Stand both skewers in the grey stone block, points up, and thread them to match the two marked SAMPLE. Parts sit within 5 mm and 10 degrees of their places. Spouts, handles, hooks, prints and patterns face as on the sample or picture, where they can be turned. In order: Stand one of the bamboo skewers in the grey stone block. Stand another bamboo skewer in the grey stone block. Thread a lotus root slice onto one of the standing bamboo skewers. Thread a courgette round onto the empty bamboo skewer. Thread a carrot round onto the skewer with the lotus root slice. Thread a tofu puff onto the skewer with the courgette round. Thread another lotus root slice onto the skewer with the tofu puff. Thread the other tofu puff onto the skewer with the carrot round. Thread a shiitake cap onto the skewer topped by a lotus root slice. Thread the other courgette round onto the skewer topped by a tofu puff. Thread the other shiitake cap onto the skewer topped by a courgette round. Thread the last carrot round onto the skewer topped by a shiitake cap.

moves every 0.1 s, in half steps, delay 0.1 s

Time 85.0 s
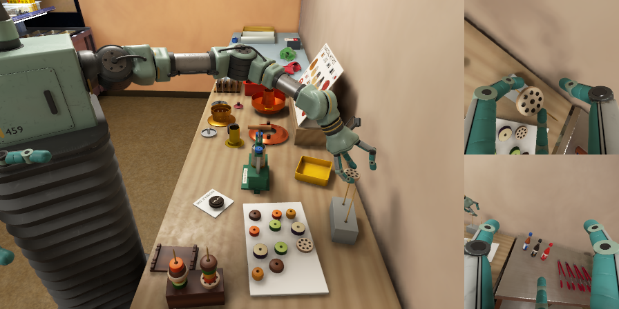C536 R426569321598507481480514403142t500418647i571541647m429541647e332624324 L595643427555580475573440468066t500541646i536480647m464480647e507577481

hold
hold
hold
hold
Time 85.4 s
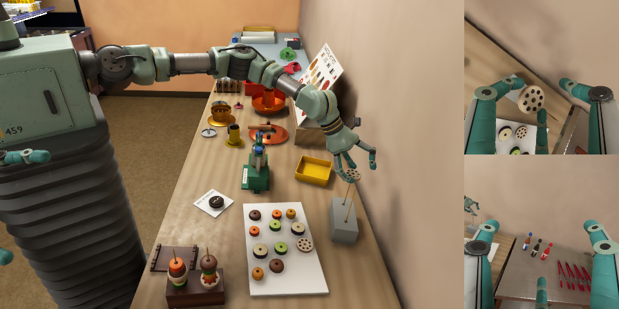C536 R426569321598507481480514403142t500418647i571541647m429541647e332624324 L595643427555580475573440468066t500541646i535480646m464480647e507577481

hold
hold
hold
hold
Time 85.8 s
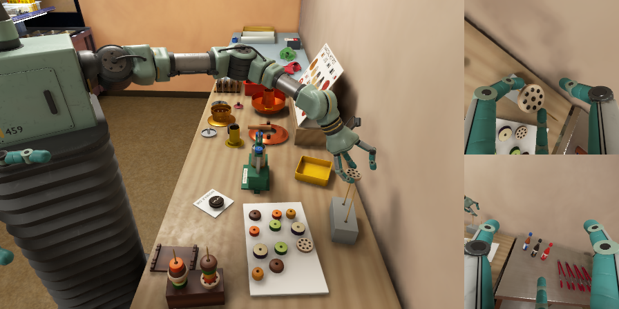C536 R426569321598507481480514403142t500418647i571541647m429541647e332624324 L595643427555580475573440468066t500541646i535480646m464480647e507577481

L498490502
L498484502
L498480502
L496478501
L496478501
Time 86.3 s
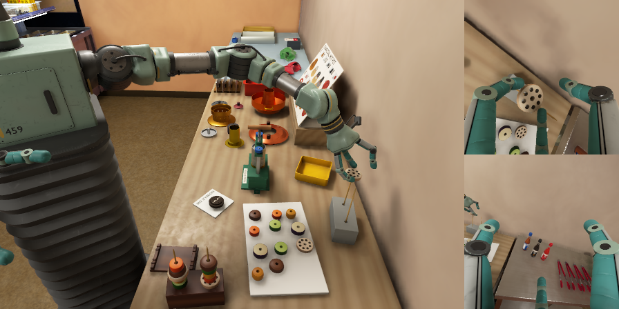C536 R426569321598507481480514403142t500418647i571541647m429541647e332624324 L595642427555580475573440468066t500541646i535480646m464480647e506576481

L496478501
L496482501
hold
hold
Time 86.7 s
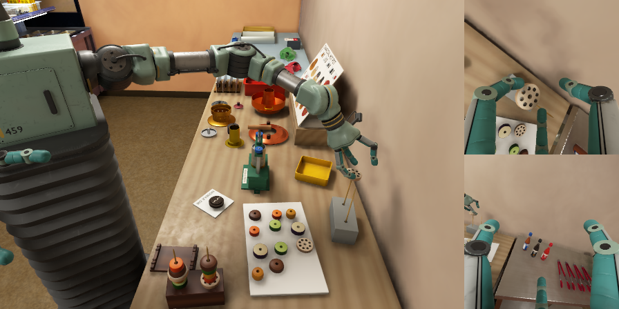C536 R426569321598507481480514403142t500418647i571541647m429541647e332624324 L595639427555580475573440468066t500541646i535480646m464480647e506575482

Lt500496500i496502500m504502500
Lt500488500i490506500m511506500
L496498501t500488500i490506500m511506500
Lt500488500i490506500m511506500
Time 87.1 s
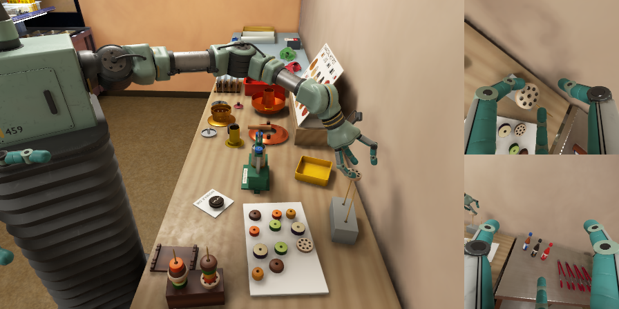C536 R426569321598507481480514403142t500418647i571541647m429541647e332624324 L595638427555580475573440468058t500537647i532482647m467482647e506575482

Lt500488500i490506500m511506500
Lt500488500i490506500m511506500
L496496501t500492500i492504500m508504500
Lt500495498i492504497m508504497
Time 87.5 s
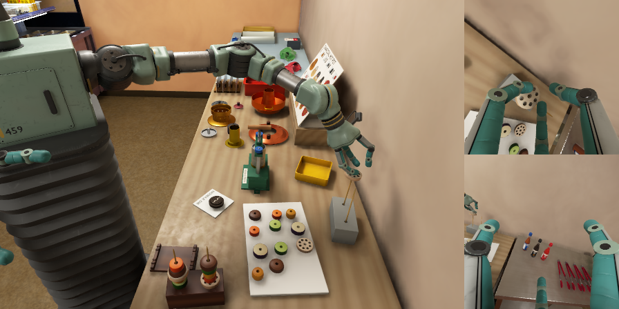C536 R426569321598507481480514403142t500418647i571541647m429541647e332624324 L595639427555580475573440468029t500521647i520489647m480489647e506575482

Lt500497500i497501500m504502499
Lt500495498i494503497m507504497
Lt500489495i487507493m514508492
Lt500499499i498501499m502501499
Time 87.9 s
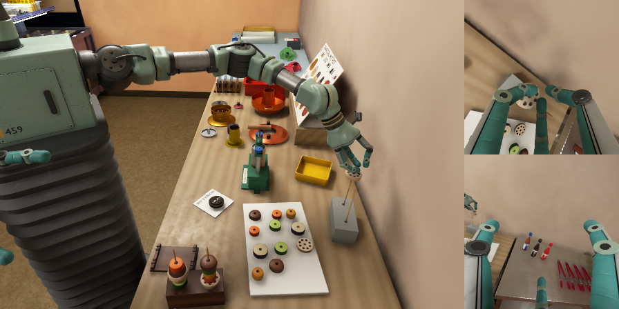C536 R426569321598507481480514403142t500418647i571541647m429541647e332624324 L595639427555580475573440468015t500515646i514492646m487493646e506575482

Lt500495498i493504497m506504497
L496496501t500504503i504498503m496498503
Lt500497499i496502498m504502498
L494498501t500506503i506497504m493496504
Li505497503
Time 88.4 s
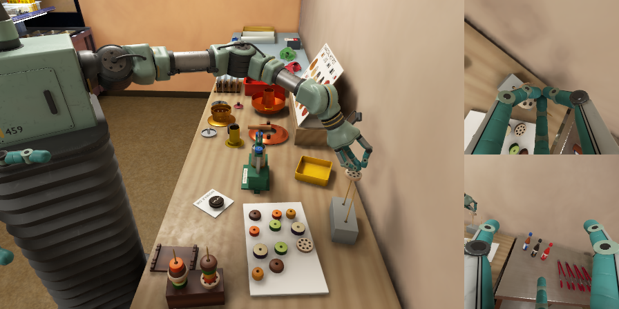C536 R426569321598507481480514403142t500418647i571541647m429541647e332624324 L595639427555580475573440468004t500511645i508495643m493496643e506575482

hold
L493496503t500502501
hold
L493498503
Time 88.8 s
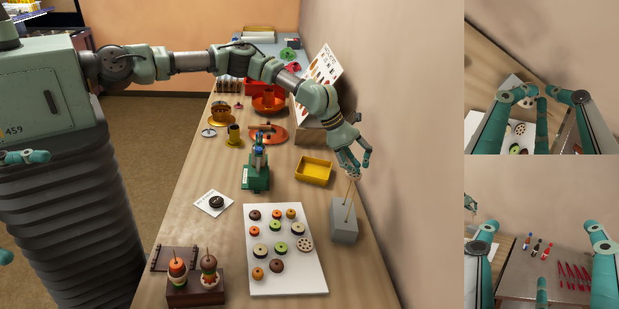C536 R426569321598507481480514403142t500418647i571541647m429541647e332624324 L595639427555580475573440468015t500516647i513493646m487493647e506575482

hold
L494498501
hold
L494496501
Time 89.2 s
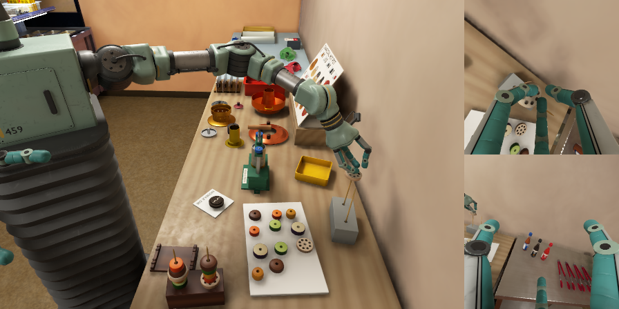C536 R426569321598507481480514403142t500418647i571541647m429541647e332624324 L594639427555580475573440468015t500516647i513493646m487493647e506574482

hold
L494498501
hold
L494498501
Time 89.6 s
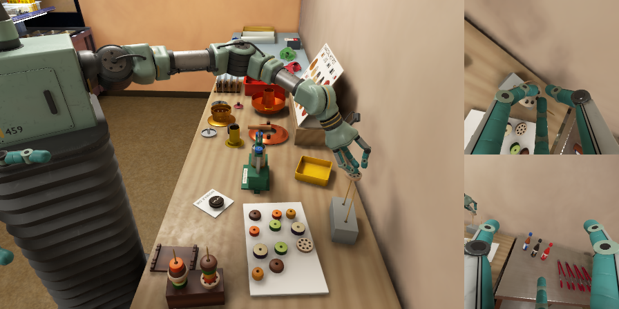C536 R426569321598507481480514403142t500418647i571541647m429541647e332624324 L594639427555580475573440468015t500516647i513493646m487493647e506574483

L496500501
L496504501
L496508501
L496512501
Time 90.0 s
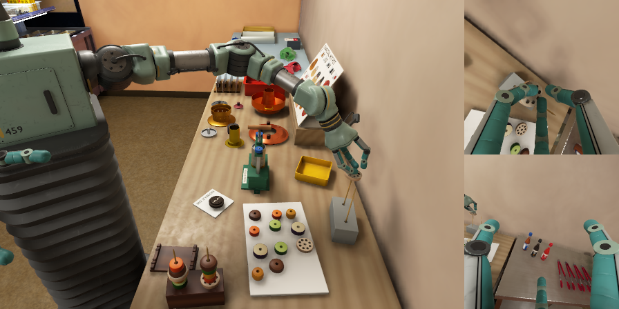C536 R426569321598507481480514403142t500418647i571541647m429541647e332624324 L594640427555580475573440468015t500516647i513493646m487493647e506574483

L495514503
L493516503
L491520502502500498500
L489526502505502497500m500499500
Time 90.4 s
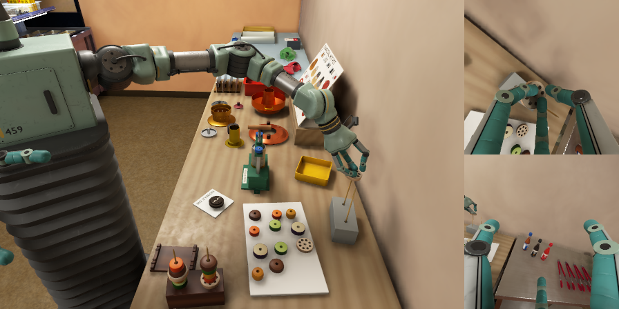C536 R426569321598507481480514403142t500418647i571541647m429541647e332624324 L593642427555580475573439468015t500516647i513493646m487494646e506575482

L489536502507502493500
L489546502512502490500i500496502m500495501
L490558500514500489500i502494503m498494503
L492568498516500489500i503492504m496492504
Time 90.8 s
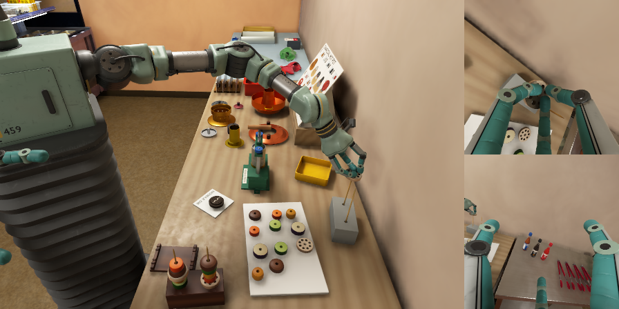C536 R425569321598507481480514403142t500418647i571541647m429541647e333624324 L592645428559578477570437465010t500516647i512501644m489501643e506575482

L494582497514500492500i503486505m495488506
L496592497511502496500i503483506m494483507
L496598499i504480506m492481508
L496600501i505477507m491479508
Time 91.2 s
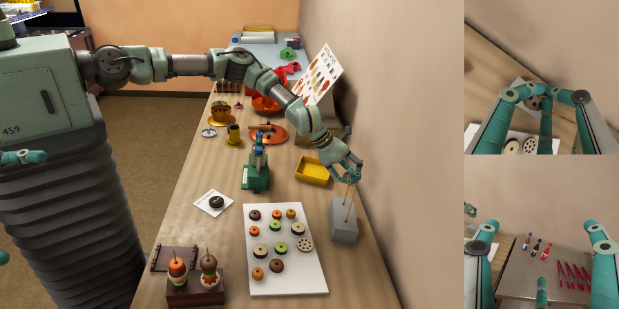C536 R425569320598507481480514403142t500418647i571541647m429541647e333624324 L592652427564575482566435462011t500516647i512505643m490505642e506579480

L493600503504500503500i505476506m491477508
L494600501i505474506m490475508
L494598501i503471506m493479505
L492592498i503465508m502500499e500548467
